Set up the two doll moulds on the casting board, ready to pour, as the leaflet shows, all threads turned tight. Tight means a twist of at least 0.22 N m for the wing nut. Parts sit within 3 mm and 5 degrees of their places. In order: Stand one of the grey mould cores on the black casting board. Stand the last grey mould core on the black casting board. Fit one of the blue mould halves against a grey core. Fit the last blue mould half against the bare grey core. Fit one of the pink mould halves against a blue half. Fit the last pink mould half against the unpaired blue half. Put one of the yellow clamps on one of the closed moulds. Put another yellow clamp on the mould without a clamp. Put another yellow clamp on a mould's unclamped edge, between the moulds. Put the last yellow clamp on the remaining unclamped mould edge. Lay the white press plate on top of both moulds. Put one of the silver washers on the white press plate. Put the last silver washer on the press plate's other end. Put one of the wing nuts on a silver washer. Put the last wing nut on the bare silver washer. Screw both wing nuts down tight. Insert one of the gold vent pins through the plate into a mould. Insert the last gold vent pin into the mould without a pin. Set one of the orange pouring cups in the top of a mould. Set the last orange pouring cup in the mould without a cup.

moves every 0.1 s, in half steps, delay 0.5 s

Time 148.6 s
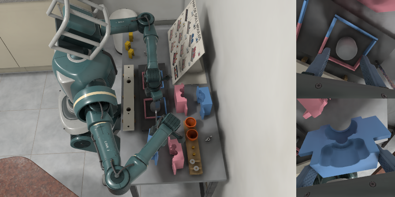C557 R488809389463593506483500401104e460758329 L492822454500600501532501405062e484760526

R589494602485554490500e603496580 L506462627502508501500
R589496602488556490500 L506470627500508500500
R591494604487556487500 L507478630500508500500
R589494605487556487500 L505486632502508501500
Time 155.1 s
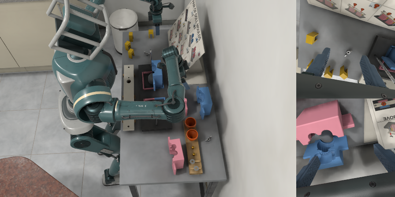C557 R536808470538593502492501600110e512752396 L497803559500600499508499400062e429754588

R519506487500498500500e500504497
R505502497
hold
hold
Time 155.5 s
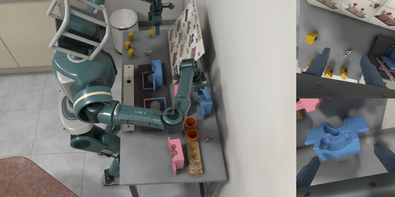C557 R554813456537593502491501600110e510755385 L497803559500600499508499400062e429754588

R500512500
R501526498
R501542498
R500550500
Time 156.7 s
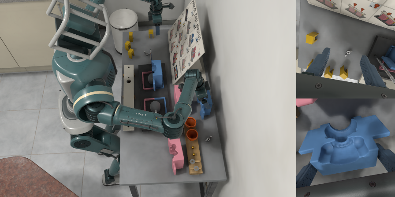C557 R558826454537593502490501600110e510761384 L497803559500600499508500400062e429753588

R500500500500500500460
R500500500500500500490
R500500500500502500490
R500500500500502500490
hold
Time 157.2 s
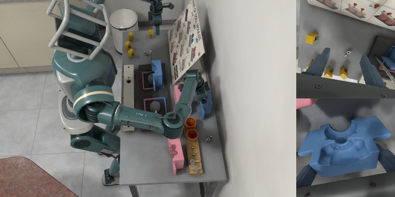C557 R558827454537593502490501600104e510762384 L497803559500600500508500400062e429753588

hold
hold
hold
R500482500
R500460500
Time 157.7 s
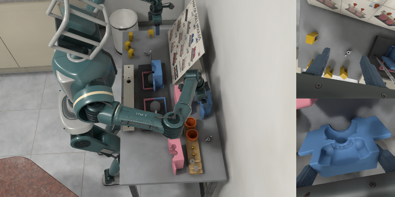C557 R558827454537593502491501600104e510762384 L497803559500600500508500400062e429753588

R500420500
R498388499
R497368500e497438495
R490370500e494436495
R453398500e490448487
R413432498e488464477
R382466495498502499500e489480475
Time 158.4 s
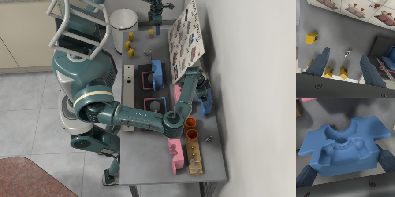C557 R558819454537593502491501600104e510759383 L497803559500600499508500400062e429753588

R373488493e491488480
R367500494500502500500e492486488
R366502496500504500500
R366504496
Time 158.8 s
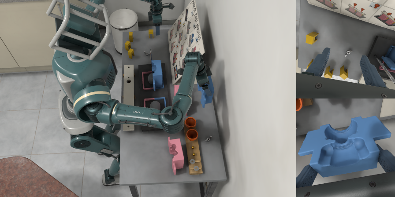C557 R554795454537593502491501600104e509747381 L497803559500600499508499400062e429754588

R373512496
R407546496
R444580498500502503500
R474580500500502503500e511538515
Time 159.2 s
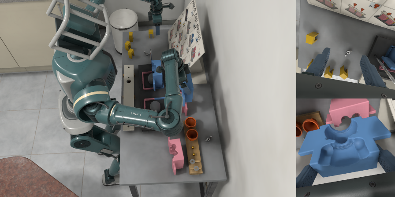C557 R529791453538593502492501600104e506743377 L497803559500600499508499400062e429754588

R492554501e505522509
R497522500
R499506502
hold
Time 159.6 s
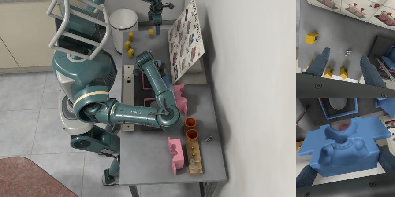C557 R504794452538592501494501600104e507742380 L497803559500600499508499400062e429754588

hold
R498508499
R497520500
R496530499
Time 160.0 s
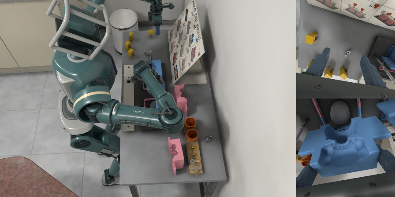C557 R501807452537593501495501600104e509748382 L497803559500600500508500400062e429754588

R496532502
R496534502
R497530500
R498524499
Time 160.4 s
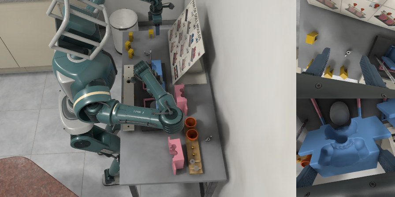C557 R501809452537593501495501600104e509749382 L497803559500600500508500400062e429754588

R498516499
R497510500
R497508500
R498506499
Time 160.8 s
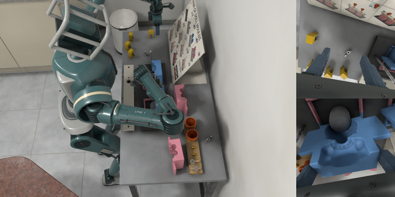C557 R500816452537593501494501600104e510753383 L497803559500600500508500400062e429754588

R500504500
hold
R500500500
hold
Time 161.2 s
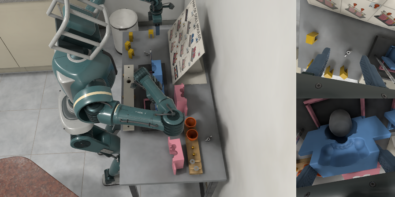C557 R500820452537593501494501600104e510756384 L497803559500600500508500400062e429754588

hold
R500502500500500500510 L506502484500500500540
R500500500 L511504462500500500540
L520506428500500500540
R500496500 L528508401500500500534
R500486500 L531512381
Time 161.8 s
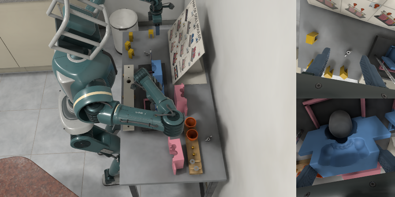C557 R500821452537593501494501600104e510757384 L497803559500600500508500400062e429754588

R500470500 L535512373
R500438500 L535512370e593496442
R499412494 L536512372e589494433
R505410473499498504500e480442458 L535512373
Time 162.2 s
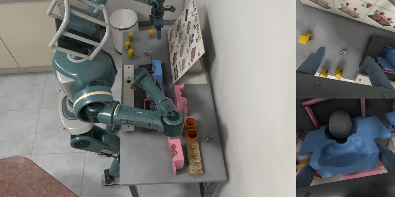C557 R500821452537593501494501600110e510757383 L499804552500600500509500400085e434754587

R512428445498498509500e467456424 L535512373
R522468414497498513500 L535510370
R524512393497498516500 L533516372
R526530384497498519500 L536512372
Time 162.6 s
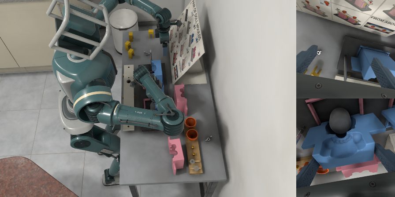C557 R500814452537593501494501600110e510753383 L507807526499600500509500400110e452754577

R526532384497496519500 L535512373
R527530382497496519500 L534512377
R527530382497496519500 L531512388
R526530381497496519500 L522512417
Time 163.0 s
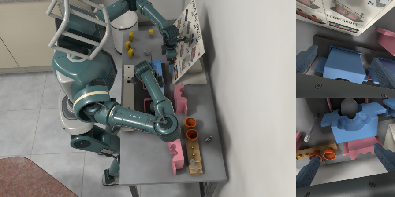C557 R502800442532595501493501600110e503746368 L514809499499600500509500400110e470753559

R526530384499496517500 L514510449
R525528391499496517500 L508506478
R522524401497496516500
R517518426498498512500 L502502501501500498500
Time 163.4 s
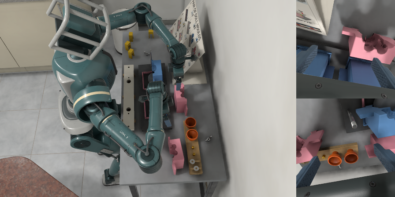C557 R508806418519598500491501600110e485753343 L521812473499600500509500400110e482755536

R510512454499498507500
R505506478
hold
hold
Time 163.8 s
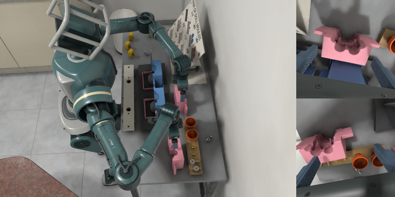C557 R513813393505600500488500599110e467757332 L525814460499600500509500400110e484756523

hold
hold
L500512500
L500524500
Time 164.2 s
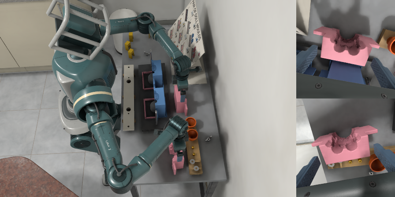C557 R515815382499600500486500599110e462757330 L525814460500600500509500400110e484756522

L500540500
R501500498 L500546500
L500544500
L500532500
L500518500
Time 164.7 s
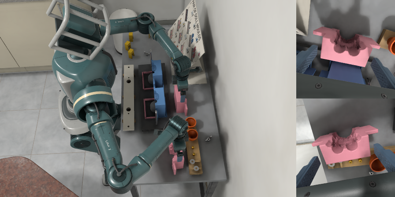C557 R515815382499600500487500599110e462757330 L525816460500600500509500400110e484757523

hold
hold
L500500500
L500500500500500500460
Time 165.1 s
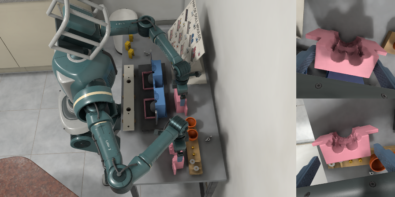C557 R516815382499600500486500599110e462757330 L525824460500600500509500400110e484761522

L500500500500500500460
L500500500500500500460
L500500500500500500490
L500500500500500500490
L500500500500500500490
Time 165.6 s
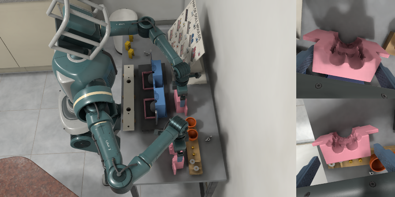C557 R516815382499600500487500599110e462757330 L525826460500600501509501400106e484762522

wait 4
L500484500
L500464500
L500428500
L500398500
L500380500
L497378503
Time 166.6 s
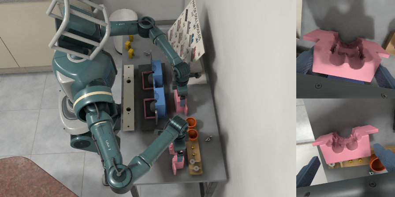C557 R516815382499600500487500599110e462757330 L525826460500600501509501400104e484762522

L482384516
L462400533
L434430554
L416458570500502500500
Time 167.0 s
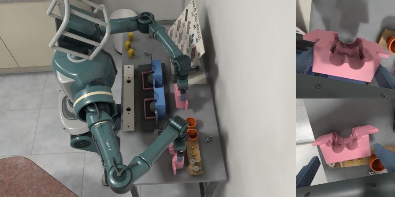C557 R516815382499600500487500599110e462757330 L525810460500600500509500400104e484756523

L407472578
L404474579
L402472577
L404474579499502502500
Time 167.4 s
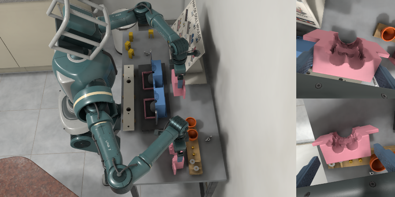C557 R516815382499600500487500599110e462757330 L520788465500600500508500400104e483744527

L405480577
L410496574
L437544551
L468592526
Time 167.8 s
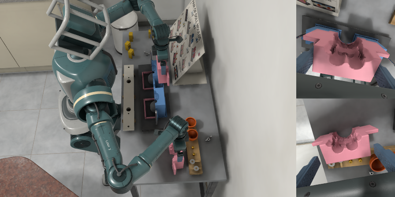C557 R516815382499600500487500599110e462757330 L500782481501600500507500400104e475741547

L491614508e494558516
R500500500 L497606500e499550507
L498576499
L498548499
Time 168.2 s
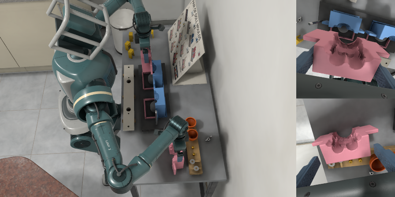C557 R515815382499600500487500599110e462757330 L480782497501600500507500400104e461743568

L500520500
hold
L500496500
hold
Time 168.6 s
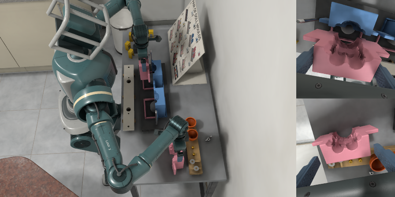C557 R515815382499600500487500599110e462757330 L479802498500600500507500400104e461752570

R500502500 L500498500
R500512500 L503508500
R498524499 L507520501
R498538499 L510528500
R500546500 L513532500
R500544500 L513532500
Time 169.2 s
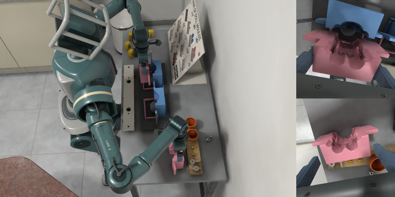C557 R515815382499600500487500599110e462757330 L479807498500600500507500400104e461756570

R500534500 L511532499502502501500
R500518500 L508524499
L504516501500500500500
L502510501
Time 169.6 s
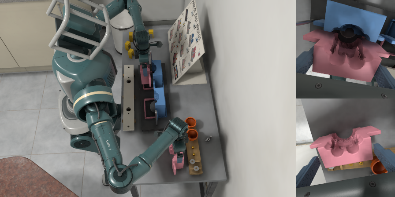C557 R515820382499600500486500599110e462758330 L480811498500600500507500400104e461758570

L500510500
L500508500
L500504500
hold
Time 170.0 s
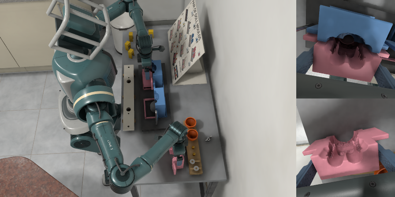C557 R515827382499600500486500599110e463759330 L483818498500600501506501400104e462762569

L500500500
hold
hold
L500498500
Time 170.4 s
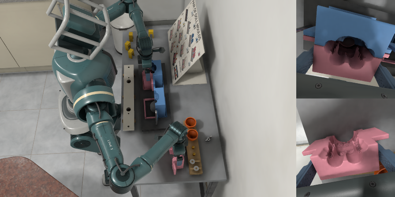C557 R515827382499600500486500599110e463759330 L483820498500600500506500400104e461763569

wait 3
R500500500500502500460 L500500500500500500510
R500500500500502500460
R500500500500500500460
R500500500500500500490
R500500500500500500490
R500500500500500500490
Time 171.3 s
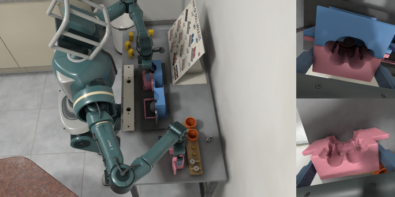C557 R515827382499600500487500599110e463759330 L483820498500600501506501400104e461763569

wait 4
R500484500 L500486500
R497464503500496500500 L500468500
R493432515498480499500 L499434502
R486410530498462499500 L498408506500494500500
R480408543500446500500 L490410525500472500500
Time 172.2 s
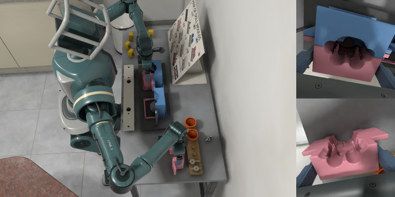C557 R515827382499600500487500599104e463759330 L483820498500600501506501400110e461763569

R476420551500436500500 L479432547500450500500
R474426554501430498500 L470454561500438500500
R473426555501430498500 L470472564500434500500
R474428554500432500500 L470480564500432500500e429486545
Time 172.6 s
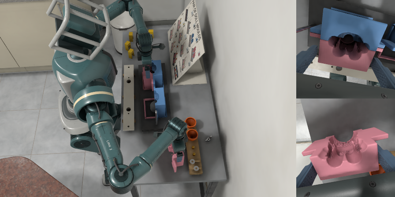C557 R514818384499600499478501598104e462758330 L483811498500600500507500400110e461760569

R475430555498432499500 L470484564500432500500
R475434555498430499500e547472528 L469490565500432500500
R474442554500430500500e544470531 L470498564500432500500
R474450554500432500500 L470508564500430500500
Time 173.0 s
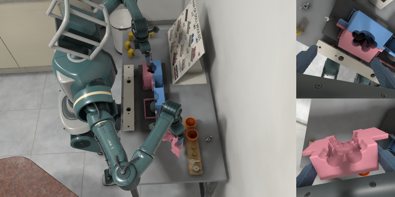C557 R509801394500600500437500577104e467756332 L478797508500600500541500409110e454752576

R474456554500432500500 L469516563500432500500
R475462555500432500500 L470526564500432500500
R474468556500432500500 L470534564500432500500
R473474555500432500500 L469542565502432501500
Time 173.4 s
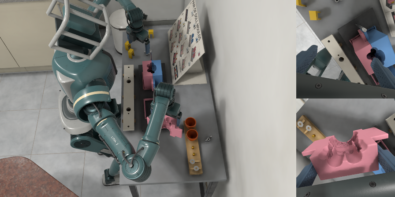C557 R504787406501600499407501537104e476752337 L472795521501600500579500439110e438751585

R474482554499432502500e540478546 L469546565500432500500
R474490554499432502500 L470552564500434500500
R474496554500432500500 L470558564500434500500
R474502554502430501500 L470566564500432500500
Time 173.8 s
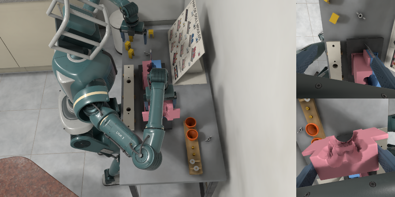C557 R499779417501600499401501488104e486747345 L466799534501600500599499485110e420753590

R474506556502430501500e532488552 L469568563500432500500
R474510556500432500500e526478553 L471568559500436500500
R473510555500432500500e525482557 L475562555501442498500
R474512554499432502500 L481546542501456498500
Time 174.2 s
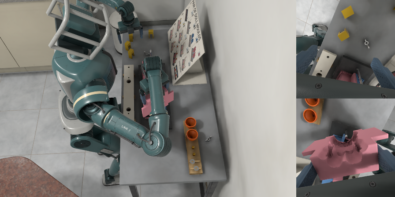C557 R493776428500600499419500442104e495742355 L459809548500600500594500534110e401757591

R475518552500434503500 L487528525500472500500
R478548542502444501500 L494514513
R484582531500460500500
R490604515500480500500
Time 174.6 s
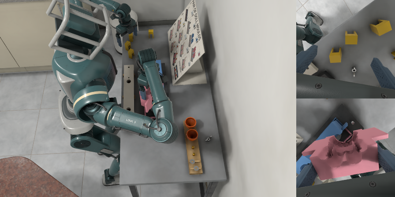C557 R487778440501600500457500410104e501740367 L453823560500600500568500573110e386757588

R496604505e507558501
R498580499e502542494 Le502504501
R500550497500500500500e499522494
R500522500
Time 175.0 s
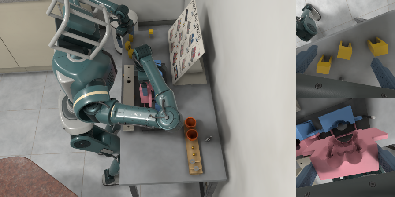C557 R482789451500600500503500400104e508746381 L451829565500600500554500584110e382756587

hold
R500496500
hold
R500498500 L500500500500500500460
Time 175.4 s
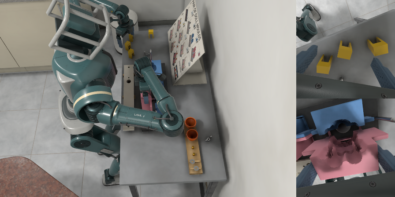C557 R482806451500600500506500400104e509754381 L451829565500600500554500584110e382756587

R503508500 L500500500500500500460
R507520501 L500502500500500500460
R512528502 L500504500500500500460
R514532501 L498504499500500500460
R513532500 L498504499500500500462
